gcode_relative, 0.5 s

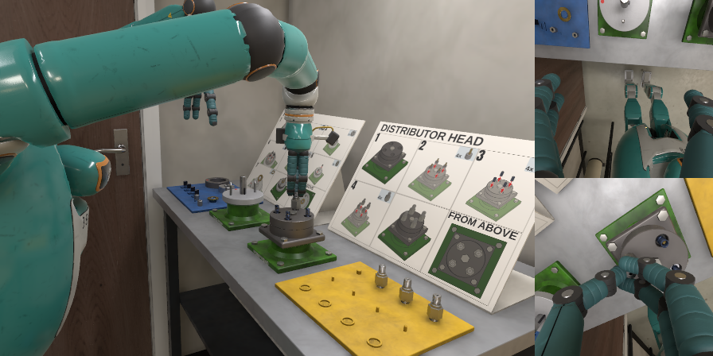R 567 -37 131, 1 2 -100, -51 -86 -2, 0, tips 0 -5 144, 12 3 144, -12 -1 143. L 433 173 274, 0 0 -100, 0 -100 0, 126, tips 0 75 145, 12 -74 147, -12 -74 147. Base. Camera 109 -726 355, 48 85 -23, 87 -49 2

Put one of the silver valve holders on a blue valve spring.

T1 G91 G1 X0.3 Y0.3 Z9.8
T1 M100 (thumb) 0.0 2.7 -1.5
T1 M100 (index) 0.0 -3.1 0.0
T1 M100 (middle) 0.0 -2.8 -0.9
